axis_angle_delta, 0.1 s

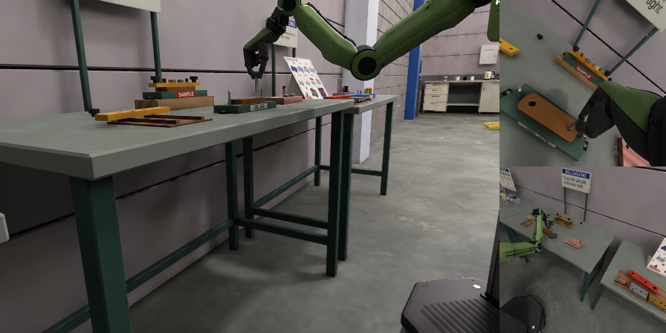R 641 -362 966, -1 1 -100, 80 -59 -1, 0, tips 15 36 124, 16 56 125, 7 45 63, -10 43 56. Base. Camera 827 725 944, -14 -96 -24, -99 15 -2

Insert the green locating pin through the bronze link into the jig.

position: 0.0 -0.1 -0.2; rotation: -0.53 -0.48 0.70 0.7; thumb: 0.3 1.7 -0.6; index: 0.3 -1.6 -0.7; middle: 0.0 0.0 -0.1; ring: 0.0 0.0 0.0
base: 0.0 0.0 0.0
